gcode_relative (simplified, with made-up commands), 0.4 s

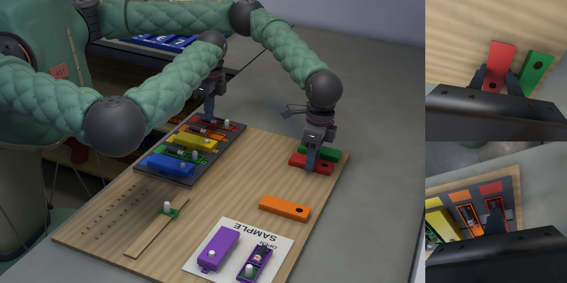R 592 31 871, 1 1 -100, 12 99 1, 0. L 912 -69 847, 0 0 -100, 12 99 0, 41. Camera 1012 -1268 1579, -26 82 -50, 95 32 4

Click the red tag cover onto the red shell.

T1 G91 G1 X1.5 Y-0.5 Z14.9
T2 G91 G1 X-0.5 Y1.0 Z16.0 A0.0 B0.0 C0.0 S30.5
